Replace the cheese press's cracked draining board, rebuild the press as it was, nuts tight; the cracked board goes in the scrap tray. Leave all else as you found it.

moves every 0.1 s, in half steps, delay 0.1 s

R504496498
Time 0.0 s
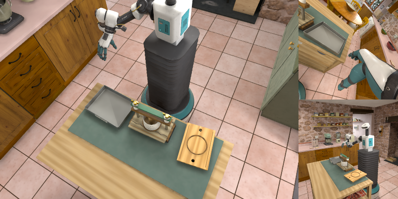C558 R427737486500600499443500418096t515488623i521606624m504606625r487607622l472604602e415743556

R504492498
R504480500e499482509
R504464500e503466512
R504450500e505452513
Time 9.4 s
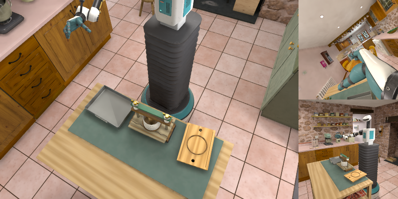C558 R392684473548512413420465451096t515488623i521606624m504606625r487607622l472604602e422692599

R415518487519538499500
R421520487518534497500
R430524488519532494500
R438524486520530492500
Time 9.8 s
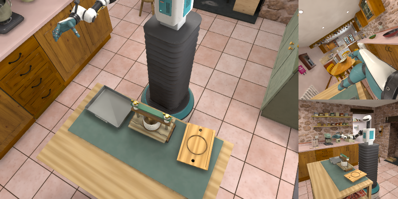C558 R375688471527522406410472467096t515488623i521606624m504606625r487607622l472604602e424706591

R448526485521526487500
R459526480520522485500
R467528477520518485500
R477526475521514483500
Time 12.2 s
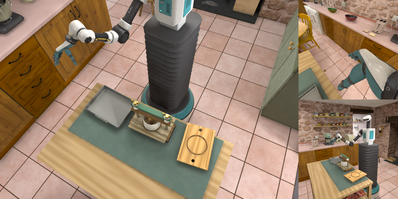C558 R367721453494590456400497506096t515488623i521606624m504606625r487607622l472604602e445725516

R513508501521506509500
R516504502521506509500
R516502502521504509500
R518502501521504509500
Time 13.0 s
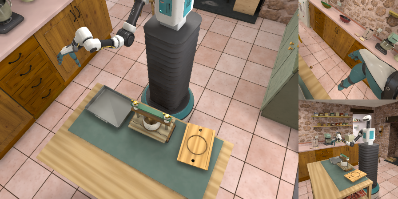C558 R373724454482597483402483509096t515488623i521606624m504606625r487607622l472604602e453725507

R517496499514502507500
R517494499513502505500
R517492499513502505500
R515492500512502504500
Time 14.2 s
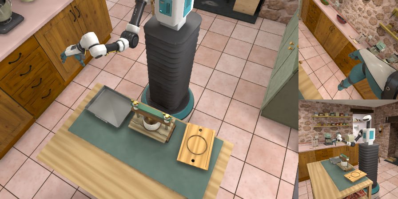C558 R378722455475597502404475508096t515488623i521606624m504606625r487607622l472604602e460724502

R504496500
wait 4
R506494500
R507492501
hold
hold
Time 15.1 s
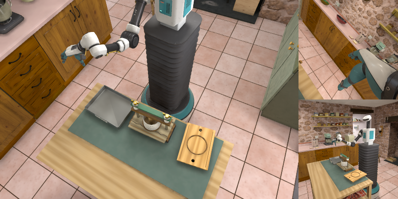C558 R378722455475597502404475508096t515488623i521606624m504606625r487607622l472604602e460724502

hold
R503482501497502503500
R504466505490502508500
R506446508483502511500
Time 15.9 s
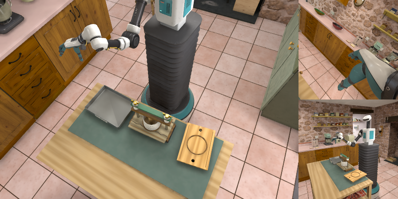C558 R379709457465593488407466514096t515488623i521606624m504606625r487607622l472604602e461724502

R503488503
R503494501498500501500
hold
hold
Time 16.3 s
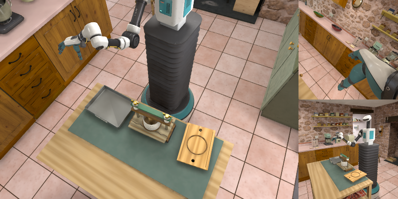C558 R379708457464593487407466515096t515488623i521606624m504606625r487607622l472604602e461724502

B500500502
B500500509
B500500519
B500500529
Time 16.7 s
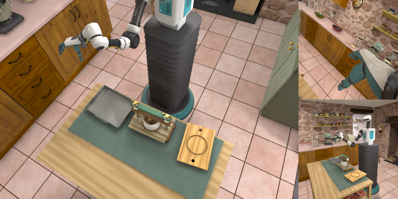C558 R381708453465592486407466512096t515488623i521606624m504606625r487607622l472604602e462724500

B500500538
B501500547
B501500554
B501499562
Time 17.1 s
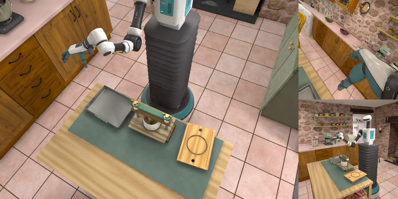C558 R395708431467593481406466498096t515488623i521606624m504606625r487607622l472604602e467724492

B500499568
B500500574
B501500578
B501500580
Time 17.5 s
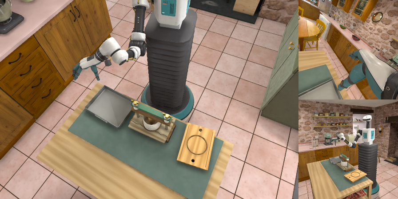C558 R420708404472592474409466477096t515488623i521606624m504606625r487607622l472604602e477724479

R504498500 B501500582
B501500583
B501499581
B500499580
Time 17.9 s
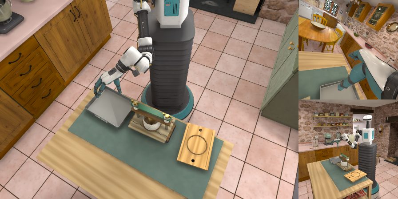C558 R450708383479593469416466458096t515488623i521606624m504606625r487607622l472604602e491724468

B500500577
B500500573
B501500566
B501500560
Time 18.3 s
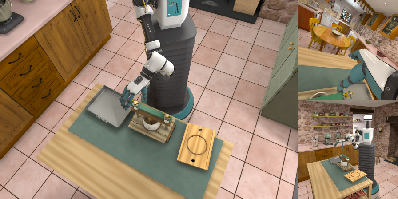C558 R483708370486593465427466441096t515488623i521606624m504606625r487607622l472604602e505724462

B501500553
B500500544
B500500534
B500500525
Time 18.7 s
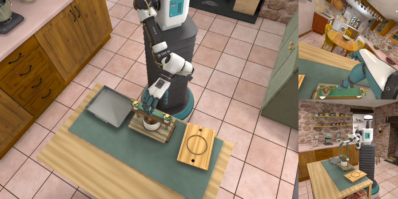C558 R507708365491592463436466431096t515488623i521606624m504606625r487607622l472604602e515724459

B500500516
hold
hold
hold
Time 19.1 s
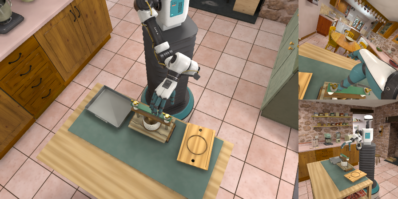C558 R511708365492593463437466430096t515488623i521606624m504606625r487607622l472604602e517724459

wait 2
Rt501500500i500501500
Rt520512503i501507497m500504500r500501500
Rt550542495i502517492m500514497r499509497l499502499
Rt558571477i504531479m500534488r498516493l495508495
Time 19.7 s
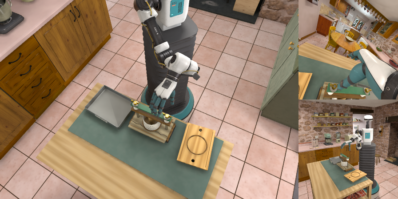C558 R510708365492593463437466430095t539502625i522612622m504612625r487609621l472605602e517724459

Rt533587458i504529478m500533485r496529483l491514489
Rt493577456m501527483l491514486
Ri502509491m501514488r497519485l494509490
Rt482518491m500508492l497504495
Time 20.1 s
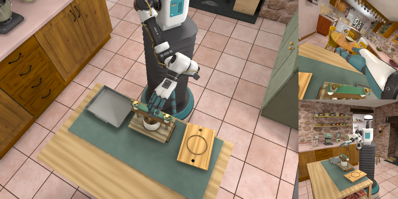C558 R510708365492593463437466430035t571593579i525637604m504648608r484637605l463618591e517724459

Rt493500503i497491508m499493506r499502497
Rt496486510i491461523m499449522r501472517l499492505
Rt489472512i491430523m500406503r504422514l505456514
Rt478461506i496429512m502410466r507405476l514426493
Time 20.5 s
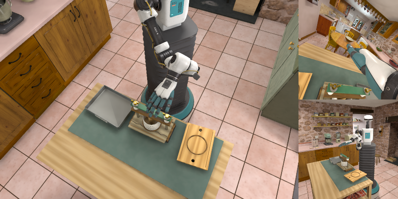C558 R510708365492592463437466430007t556593584i519614621m503618623r483625613l461613595e517724459

Rt470458495i500450499m503448450r506433449l514435465
Rt477470494i501476496r503475459l518471457
Rt487484495l506495475
Rt495495498m500499497r500500494l501499493
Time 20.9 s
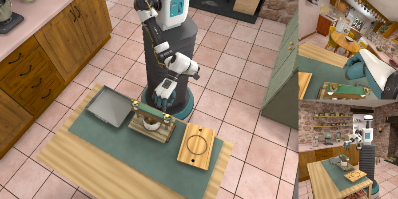C558 R511708365492593463437466430000t526548583i517552626m506544576r490540571l478539564e517724459

R503500501t498498499l500500498
R506514500505500502500t498498499i500498499m500500499
R512532497511498506500
R517552495519496509500t498499499
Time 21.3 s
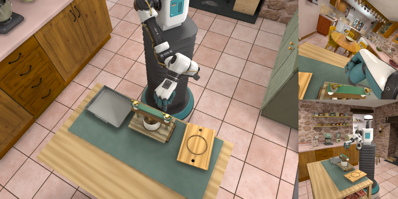C558 R511710365491593465438467429000t522545581i517548624m506544574r490540566l478539560e517724459

R519564494522496511500i500499500
R518558497519496509500i500500501
R513542499514496507500
R507520501
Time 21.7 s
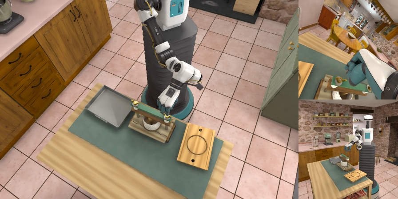C558 R514723364485596478442473423000t521544580i517547624m506544574r490540566l478539560e518724460

R503506503503500501500
hold
hold
R502498504
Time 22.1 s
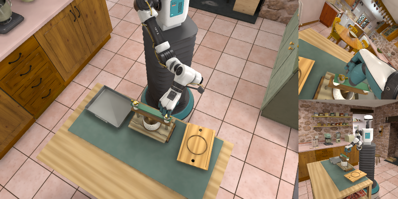C558 R515725364485597479442474423000t521544580i518547624m506544574r490540566l478539560e518724460

R502514504
R500532504
R500544506
R502542506500502500500
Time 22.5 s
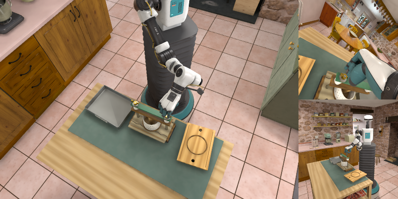C558 R515731364485597479442474423000t521544580i518547624m506544574r490540566l478539560e517727462

R510526509
R519508514
R521498519
R518496523
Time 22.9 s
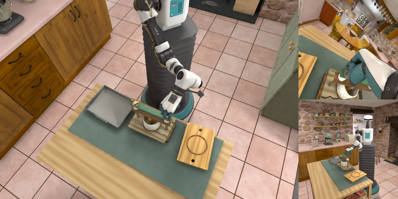C558 R517734366484597479441474423000t521544580i517549625m506544574r490540566l478539560e519728464

R511498526
R507498532
R494498539
R479498543i500498499
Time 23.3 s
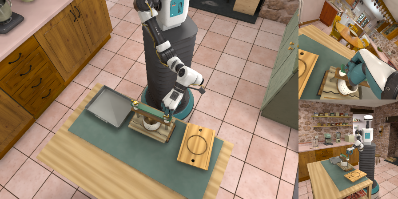C558 R518734372485597479442474423000t521544580i517548625m506544574r490540566l478539560e520730469

R460498529501500502500
R450496510
R453494480i500501500
R467496462i499505502
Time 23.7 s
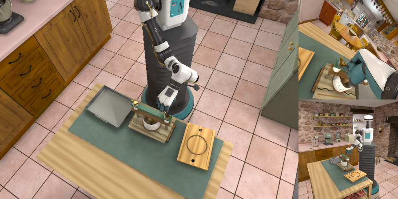C558 R510734373484597480442474423000t521543581i518543623m506544574r490540566l478539560e515734469

R495496452
R520496455
R542494472i499504501
R553494491
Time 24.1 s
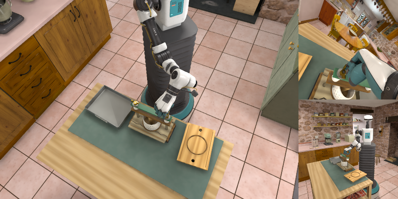C558 R511734365484597480442474423000t521544580i517548625m506544574r490540566l478539560e515729463

R551496518
R538496539i499503501
R513496553
R488496555i500501500
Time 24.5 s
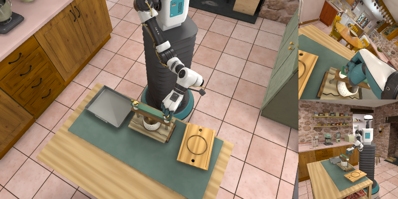C558 R518734371484597479442474423000t521544580i516552626m506544574r490540566l478539560e520730468

R465496540i500498499
R450496521i500499500
R449496491i499503501
R457496470i499503501
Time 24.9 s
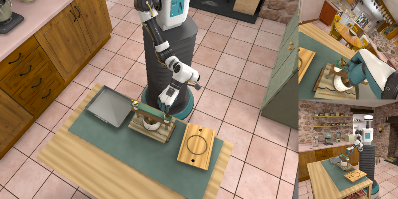C558 R510734373484597480442474423000t521544580i517548625m506544574r490540566l478539560e516734470

R484496455i500501500
R508496451
R535496464i499502501
R548494480i499504501
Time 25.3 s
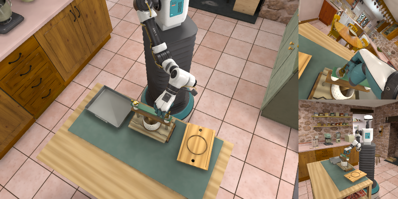C558 R510734365484597480442474423000t521544580i517549625m506544574r490540566l478539560e514729463

R553494508i499502501
R545496531i500499500
R522496549i500496499
R499496555
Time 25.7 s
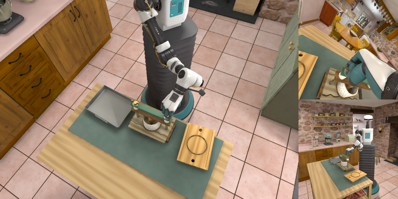C558 R519733370484597480442474423000t521544580i516553626m506544574r490540566l478539560e520729467

R473496546i501493498
R456496531i501493498
R448496504i501494498
R453496480
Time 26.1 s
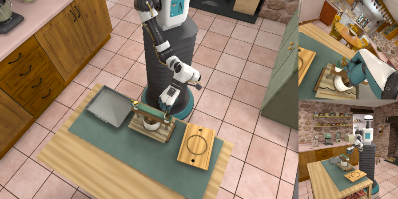C558 R512733375484597480442474423000t521544580i518544623m506544574r490540566l478539560e517733470

R473496459i500499500
R495496452
R524496458
R542496472i499502501
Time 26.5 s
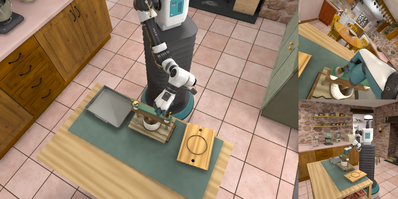C558 R509733366484597480442474423000t521544580i518542622m506544574r490540566l478539560e514730464

R552496496i499504502
R551496520i499504501
R535496542
R513496553i499502501
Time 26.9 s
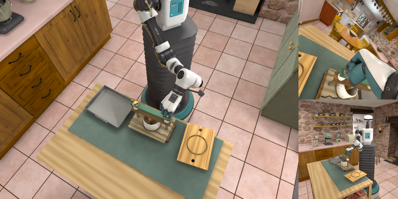C558 R518733369484597480442474423000t521544580i517548624m506544574r490540566l478539560e520728466

R485496552i499502501
R464496539
R452496515i499500500
R449496491i500501500
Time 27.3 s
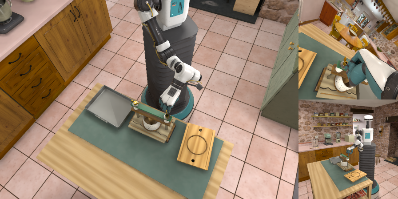C558 R513733375484597480442474423000t521544580i517547624m506544574r490540566l478539560e518733470

R463496468i500501500
R485496454i499503501
R513494453i499503501
R534494462i499503501
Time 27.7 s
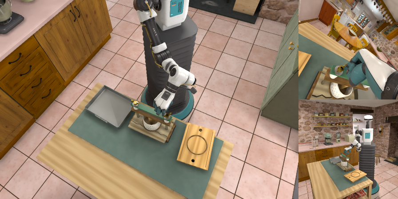C558 R509733366484597480442474423000t521544580i517546624m506544574r490540566l478539560e513730464

R545496484i499504501
R547496504
R540496523
R527496530i500496499
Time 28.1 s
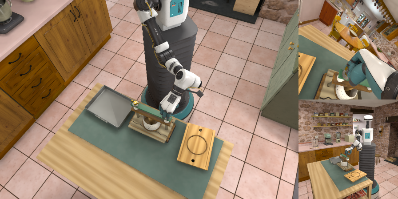C558 R517733366484597480442474423000t521544580i516553626m506544574r490540566l478539560e519728464

R515496531i500497499
R506496526i500496499
R501496508i500499500
R498490490
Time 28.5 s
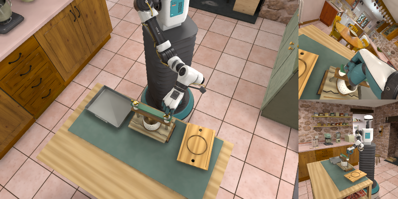C558 R519733370484597480442474423000t521544580i517548624m506544574r490540566l478539560e521729467

R497466482
R497444486i500501500
R498452496
hold
